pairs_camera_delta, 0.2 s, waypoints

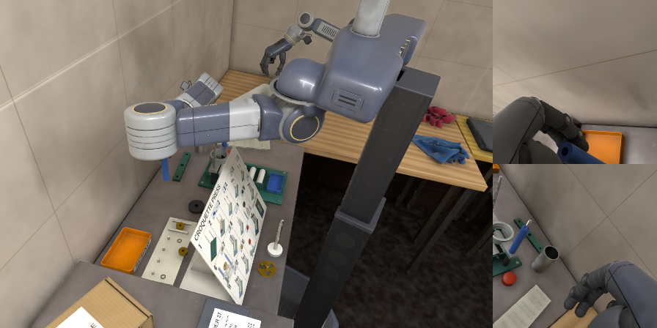R 108 -381 1408, -10 77 63, -97 7 -24, 27, tips 15 26 124, 24 68 126, 6 68 125, -10 40 66, -22 39 60. L -239 -27 985, -13 77 63, 90 -17 40, 10, tips 15 -34 123, 24 -59 125, 6 -59 124, -10 -42 56, -22 -42 51. Base. Camera 1744, 10 -77 -63

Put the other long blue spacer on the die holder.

R: position x=+0 y=+0 z=+1 rotation rx=+0.0 ry=+0.0 rz=+0.0 thumb thumb_x=+0 thumb_y=+0 thumb_z=+0 index index_x=+0 index_y=+0 index_z=+0 middle middle_x=+0 middle_y=+0 middle_z=+0 ring ring_x=+0 ring_y=+0 ring_z=+0 little little_x=+0 little_y=+0 little_z=+0 | L: position x=+19 y=-42 z=+23 rotation rx=-0.6 ry=+6.4 rz=+5.6 grip=-10 thumb thumb_x=+3 thumb_y=-20 thumb_z=-8 index index_x=-3 index_y=+12 index_z=-5 middle middle_x=+0 middle_y=+10 middle_z=-4 ring ring_x=+0 ring_y=+0 ring_z=+0 little little_x=+1 little_y=+1 little_z=+1 | base forward=+0 left=+0 turn_left=+0.0
